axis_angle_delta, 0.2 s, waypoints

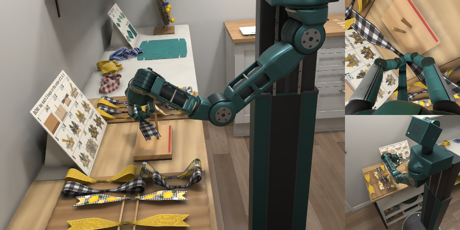R 8 -536 1032, -40 -9 -91, 86 30 -41, 0, tips 0 1 147, 11 7 153, -9 5 154. Base. Camera 1305 -369 1633, -90 -4 -42, -1 100 -7

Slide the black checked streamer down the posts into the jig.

position: -3.2 1.5 0.7; rotation: -0.12 0.04 -0.99 9.0; gripper: 1.7; thumb: 0.0 1.0 -0.7; index: -2.7 -1.5 -2.0; middle: 2.8 -1.6 -2.2
base: 0.0 0.0 0.0
